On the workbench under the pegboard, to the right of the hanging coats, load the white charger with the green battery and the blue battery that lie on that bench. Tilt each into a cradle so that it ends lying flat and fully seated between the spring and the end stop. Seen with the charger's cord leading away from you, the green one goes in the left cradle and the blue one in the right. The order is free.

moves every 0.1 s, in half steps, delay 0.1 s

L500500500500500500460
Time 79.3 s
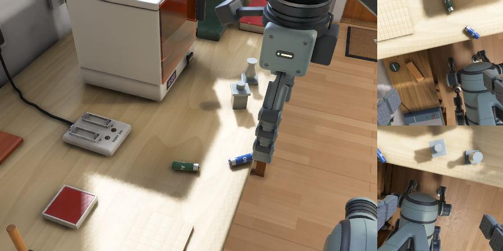C542 R552589417500600500536500593116e628547452 L527590348500600500536500593116e571554279

L499508509501494502460
L499522520502486506460e487510499
L498534531504476509500e475520497
L496544538503470512500e470522501
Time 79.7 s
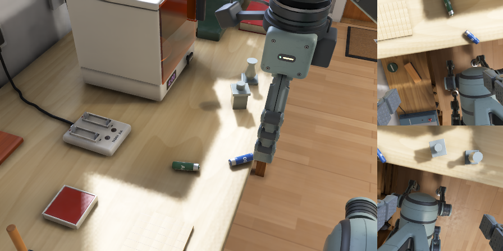C542 R552589417500600500536500593116e628547452 L527593351497600501529500596116e570554279

L496548543503466512460e471518509
L497548545503466512460e483508516
L496548543503466514460e492496523
L496546543502466514460e485498528
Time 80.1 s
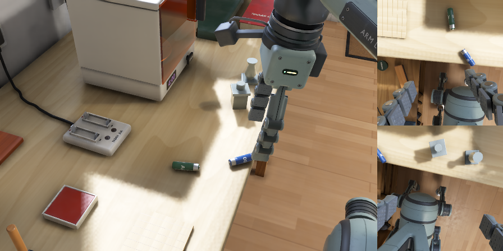C542 R552590417500600500536500593116e628547451 L526603360487599500503501600068e565558281

L496546543501466513471e482500535
L497548545499466513500
L498552542498470512500
L498556542499474509500
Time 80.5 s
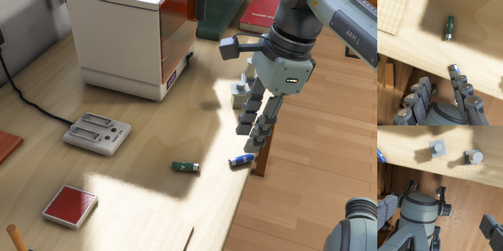C542 R552590417500600500536500593116e628547452 L525614370478597494477501597032e562556290

L496552534499480507500
L497542525500490504500
L500524515501496502500
L500510504
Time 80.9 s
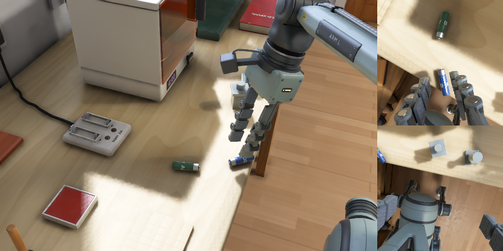C542 R552590417500600500536500593116e628547451 L525624377474596490466500594032e560556300

hold
hold
L500500500
L500512500
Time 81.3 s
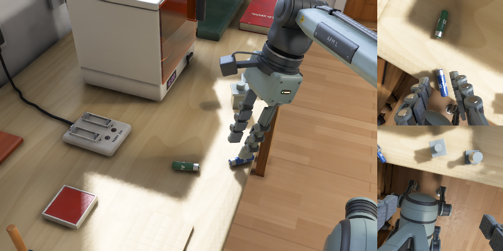C542 R552589417500600500536500593116e628547452 L525625377474596490465500594032e560556300

L500524500e499500503
L500528500
L500526500
L500526500
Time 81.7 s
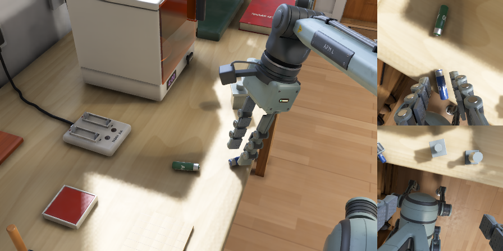C542 R552589417500600500536500593116e628547452 L525630377474596490465500594032e559556301

L500522500
L500512500
hold
hold
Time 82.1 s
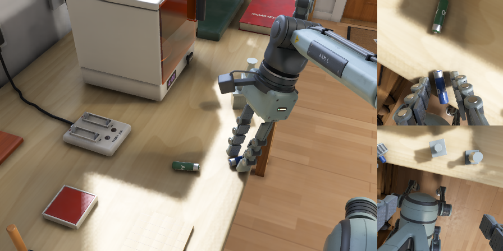C542 R552589417500600500536500593116e628547452 L524634377474596490465500594032e558557301

L500500500500500500468
hold
hold
hold
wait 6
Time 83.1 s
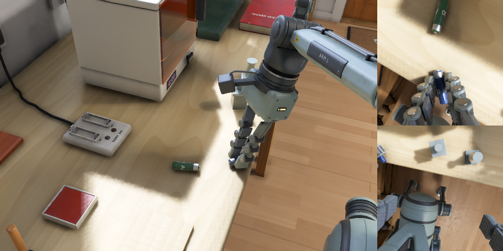C542 R552589417500600500536500593116e628547452 L524634377474596490465500594013e558558301

hold
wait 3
L500482500
L496464502
L481448506501502502500
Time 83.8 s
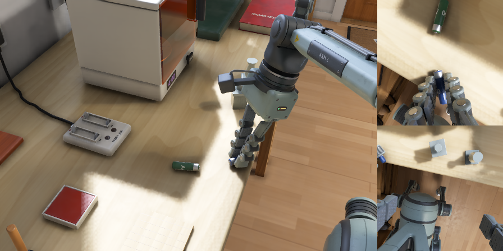C542 R552590417500600500536500593116e628547452 L524632377474596490465500594013e558557301

L460442514499508503500e505494513
L435458522498518505500e496502523
L419480529497526510500e485512526
L411494530497532514500e477520524
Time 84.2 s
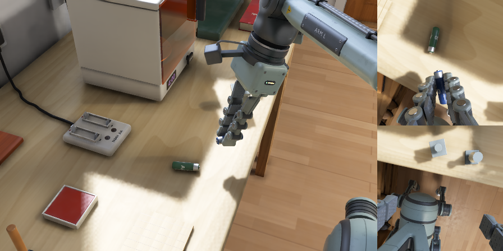C542 R552590417500600500536500593116e628547451 L518622379473596491470500595013e558557304

L409496531498534516500e476522521
L410498532500534515500e475524519
L411498532502534514500e476526516
L411500532502534514500e476530516
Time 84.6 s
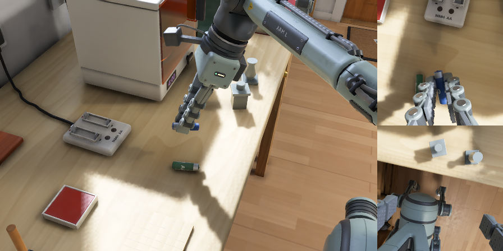C542 R552589417500600500536500593116e628547452 L496620386462593498496501600013e553562309

L411498532503534514500e474532517
L412498533503534514500e474534517
L412498533503532514500e473536519
L418502531503528514500e475536523
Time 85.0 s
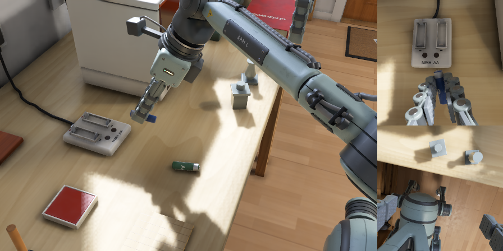C542 R552589417500600500536500593116e628547451 L477619393455589510521500598013e547569313

L426504526505524511500e479534524
L444506521503516507500
L461506516
L480504508501502502500
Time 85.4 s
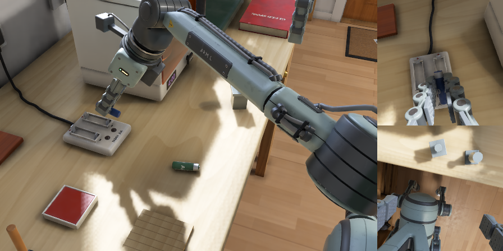C542 R552590417500600500536500593116e628547452 L461620398452585520538500593013e542576319

hold
hold
hold
L490506506502500504500
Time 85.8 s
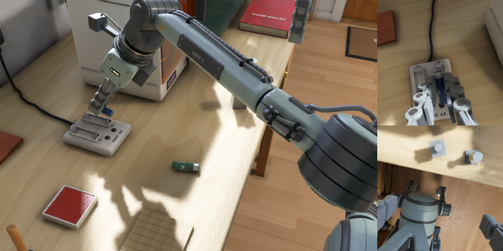C542 R552589417500600500536500593116e628547452 L458621399451585520539500592013e542578321

L480514510502500506500
L480520510502500506500
L486522508502500506500
L495520504
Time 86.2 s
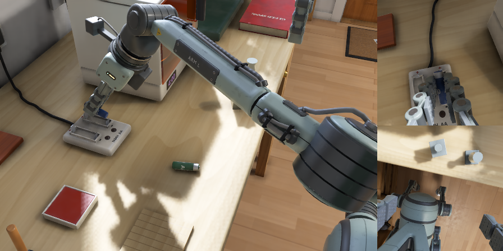C542 R552590417500600500536500593116e628547452 L455623400449583521539500592013e541580322

L502518499
L501510497498500494500
L502506499495500487500
L501504502494500485500
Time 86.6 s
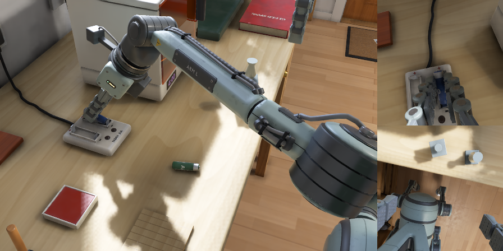C542 R552589417500600500536500593116e628547452 L454627401449583521539500592013e540582322

L501504502495500487510
L500502500497500493508
hold
hold
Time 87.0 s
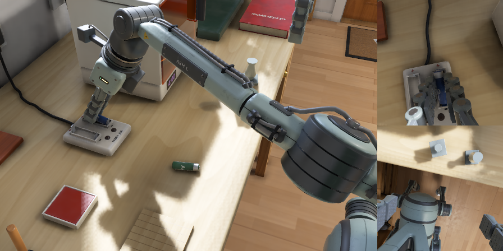C542 R552590417500600500536500593116e628547452 L454628401457588518539500592013e540585329

hold
hold
L500498500
L498488501499500498500
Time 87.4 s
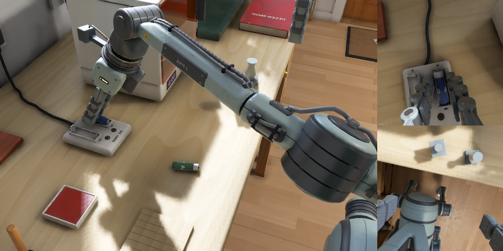C542 R552589417500600500536500593116e628547452 L454628401457588518539500592021e540585329

L494478502
L493480505499500498500
L491486504
hold
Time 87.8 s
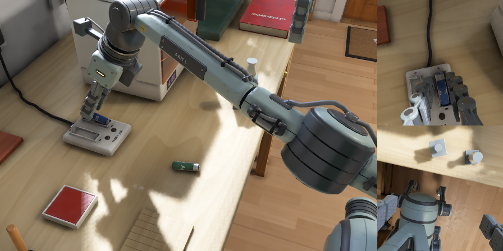C542 R552589417500600500536500593116e628547452 L453624401458589518539500592021e540585333

hold
hold
L500500500500500500479
hold
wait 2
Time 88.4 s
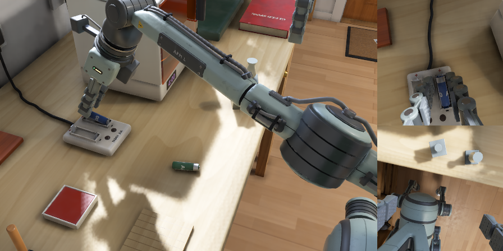C542 R552589417500600500536500593116e628547452 L453624401458589518539500592021e541586335

hold
hold
hold
hold
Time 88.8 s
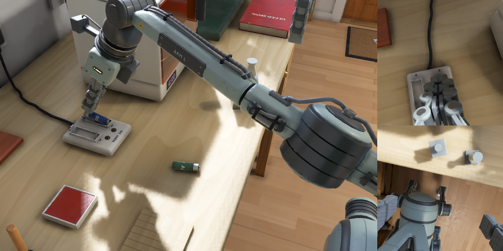C542 R552589417500600500536500593116e628547452 L453624402458589518539500592000e541586335

L500502500
L500508500
L500512500
L500514500
L500516500
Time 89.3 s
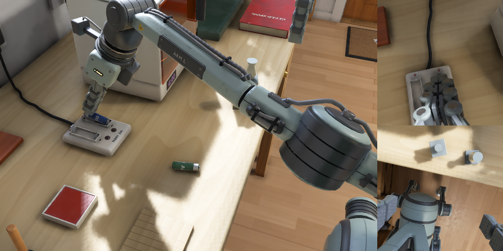C542 R552589417500600500536500593116e628547452 L453625402458589518539500592000e540586334

L500520500
L497522499
L497528499
L497530499e498504501
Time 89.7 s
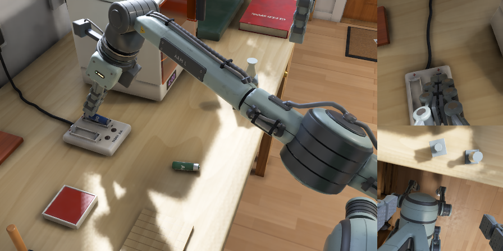C542 R553589417500600500536500593116e628547452 L453625402457589518539499592000e540586333

hold
L498522501
hold
hold
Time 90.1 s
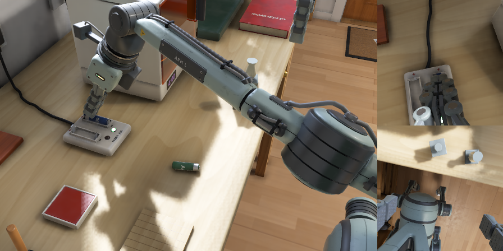C542 R553589417500600500536500593116e628547452 L453627401457589518539499592000e540586333

L498506501
L502486499497502497526
L513458490497506499500
L527436482500516500500
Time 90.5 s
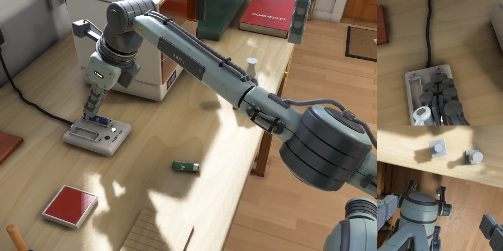C542 R552590417500600500536500593116e628547452 L453625401459590518540500592000e540586334

L534454478499538498500
L533486480498558496500e490490439
L531502481498566494500
L532500483496568495500
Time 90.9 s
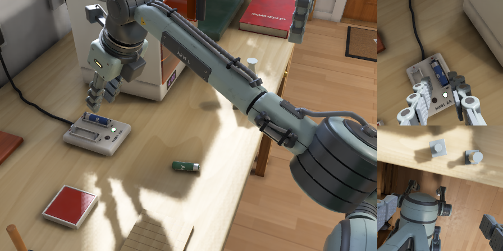C542 R552589417500600500536500593116e628547452 L461617397468590529567500574032e540581323

L534500482497568497500
L533502480497568497500
L533502480495568498500e496512500
L534502482495568498500e498508512
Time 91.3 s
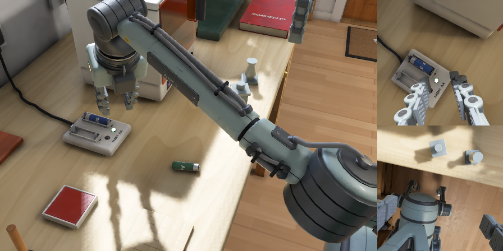C542 R552589417500600500536500593116e628547452 L468617393488592538595500530032e538585316

L534502482496568500500e497510519
L533502480496568500500e500510526
L533500480494568500500
L533500480494568502500
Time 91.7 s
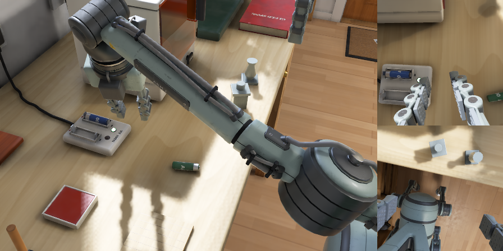C542 R552590417500600500536500593116e628547451 L475617388508593536598500479032e537587320

L533502480494568502500
L532502478496568502500
L533500480497568503500
L532500478497568503500
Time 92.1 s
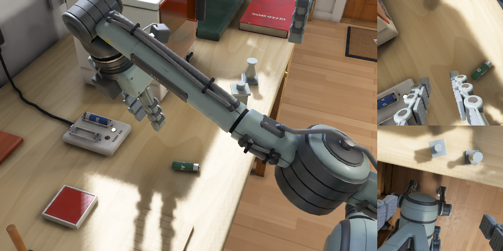C542 R552589417500600500536500593116e628547451 L483617384523594525574500433032e538588327

L532500478495568504500e508482510
L530502479497568503500e515468500
L531500476500568504500e513464488
L531504476500566504500e507472475
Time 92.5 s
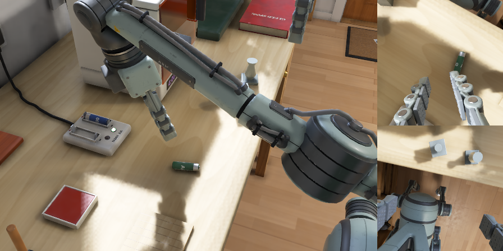C542 R552589417500600500536500593116e628547452 L490617379529595510531500405032e540584329

L533518476499556503500e503480454
L537532474499544503500
L532534478501528502500
L523528487500514500500
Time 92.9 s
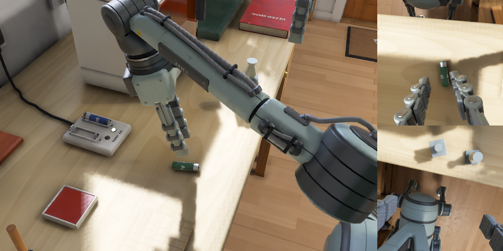C542 R552589417500600500536500593116e628547452 L498622374527596498492500400032e541579319

L510516494500506500500
hold
hold
hold
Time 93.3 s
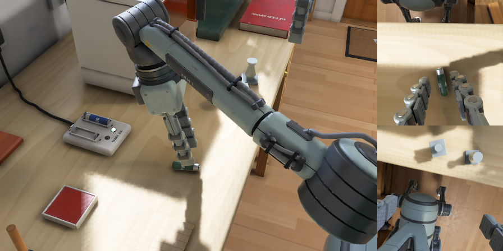C542 R552589417500600500536500593116e628547452 L500625373527596497488500401032e540580313

L500512500
L500524500
L499530498
L500528500
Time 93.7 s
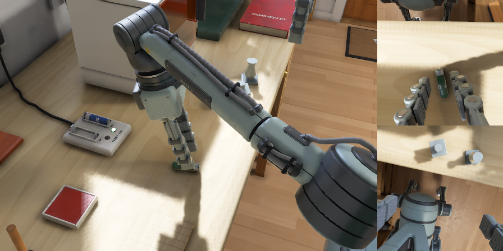C542 R552590417500600500536500593116e628547452 L500628373527596497488500401032e540581312

L500526500e498504496
L500520500
L500510500
hold
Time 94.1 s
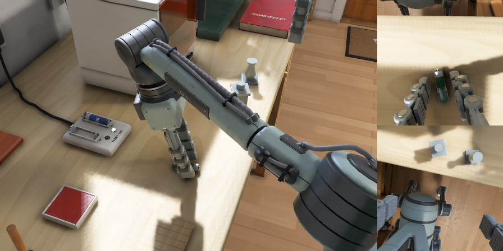C542 R552590417500600500536500593116e628547452 L500633373527596497488500401032e539582311

hold
L500500500500500500468
hold
hold
hold
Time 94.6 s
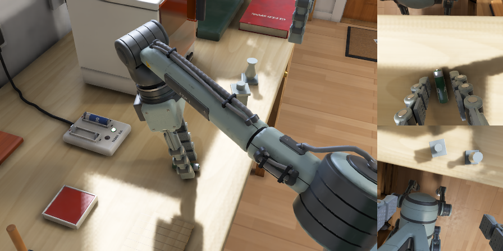C542 R552589417500600500536500593116e628547452 L500633373527596497488500401029e539583311

hold
hold
hold
hold
L500482500
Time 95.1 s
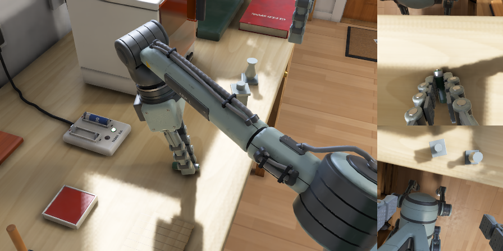C542 R552589417500600500536500593116e628547452 L500633373527596497488500401013e539583311

L496462502
L483442507500492500500
L468438513499480498500
L466460516500458496500e504500552
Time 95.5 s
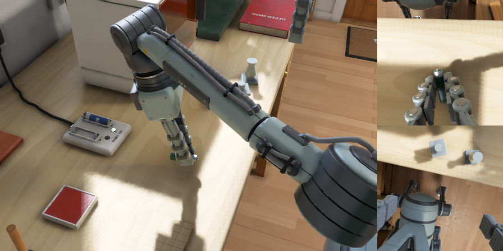C542 R552589417500600500536500593116e628547452 L498626373527596498490500400013e540581314

L469488515500438494500e499506529
L468498513500430494500e496512510
L467500514502430495500e495510498
L469500515504430494500e496506484
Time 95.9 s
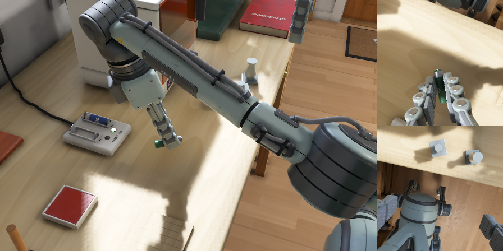C542 R552589417500600500536500593116e628547452 L491620376530595510531500405013e540582322

L468498513504428494500e497502476
L467498514505428496500e499496466
L467498514505428496500e500498457
L468498513507430497500e497500450
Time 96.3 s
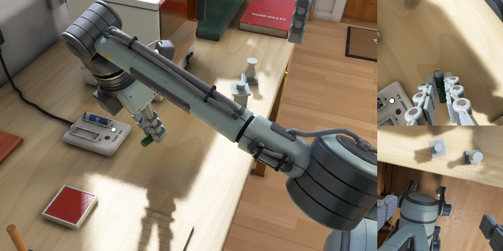C542 R552590417500600500536500593116e628547452 L483620379524593528576500435013e539583318

L466498512507430497500e503494449
L466498512507428497500e507486454
L468496513506428500500e511482459
L468498511507428501500e510486461
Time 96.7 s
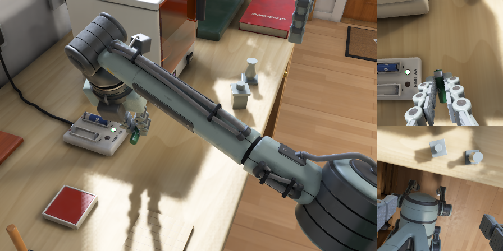C542 R552589417500600500536500593116e628547452 L476620382507591541599500484013e539582308

L466498512507428501500e510488470
L465498510507428501500
L468498511507430501500
L468498511506430504500
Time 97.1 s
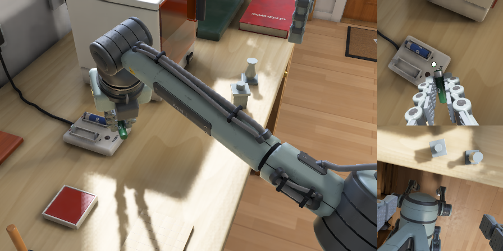C542 R552589417500600500536500593116e628547452 L469620385482589543592500538013e542578302

L465498510504428505500
L463498511504430505500e505486535
L461502511504436505500e498498544
L462506513504454505500e495506547
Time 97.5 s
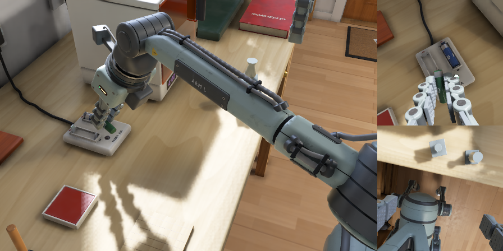C542 R552589417500600500536500593116e628547452 L461619387459586530560501580013e544573307

L467508514503474503500e493514542
L479506506501488502500e494512522
hold
hold
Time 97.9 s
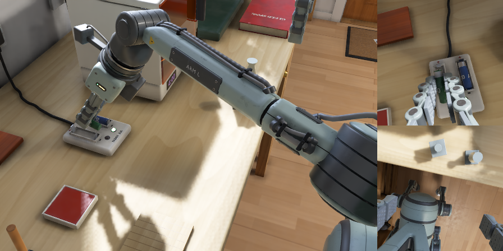C542 R552590417500600500536500593116e628547452 L454621389451585521539500592013e543576315

hold
L489506505501500502500
L480514508502500504500
L480522510502500506500
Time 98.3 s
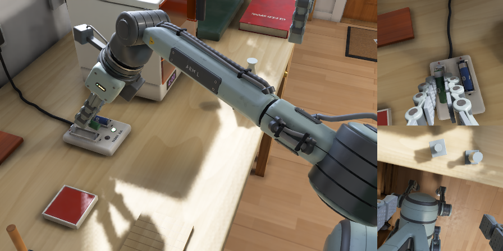C542 R552589417500600500536500593116e628547452 L453621389450584521539500592013e542576316

L488524507504500505500
L496520502
L504516498500500500500
L502510499495500493500
